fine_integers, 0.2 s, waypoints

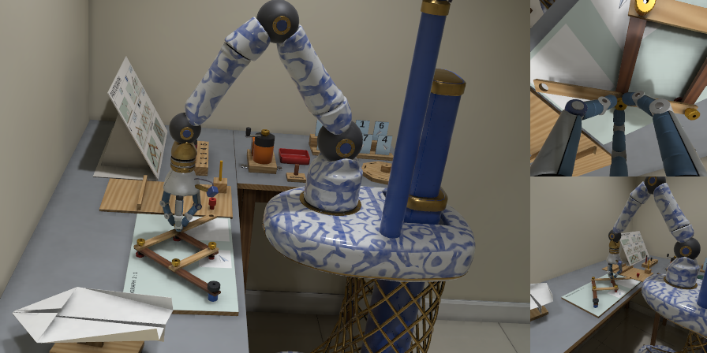R 441 43 59, 0 0 -100, 90 44 0, 13, tips 0 -11 145, 14 7 147, -14 9 145. Base. Camera 420 1538 862, -11 -91 -40, -99 7 10
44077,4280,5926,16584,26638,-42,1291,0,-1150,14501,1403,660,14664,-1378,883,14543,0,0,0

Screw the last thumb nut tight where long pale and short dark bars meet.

43988,4282,5801,26339,16923,-47,81,0,-456,14203,-64,125,13966,-213,-9,13923,16,10,-2
